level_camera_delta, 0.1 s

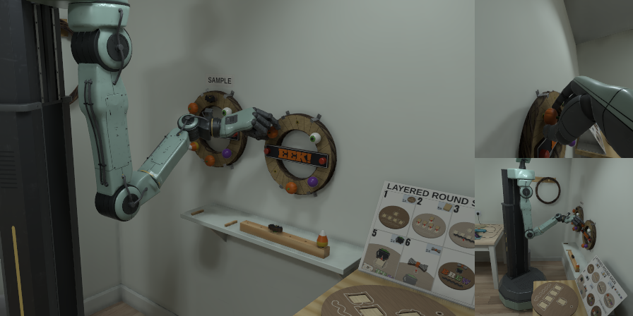R 109 237 1455, 83 45 33, 56 -64 -53, 24, tips 19 27 149, 20 87 150, 8 54 76, -14 51 67. Camera 566, 0 22 98, 100 -1 0

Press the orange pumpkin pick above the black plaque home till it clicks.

R500500500500500500501t500499500i500501500m500499507r500499506
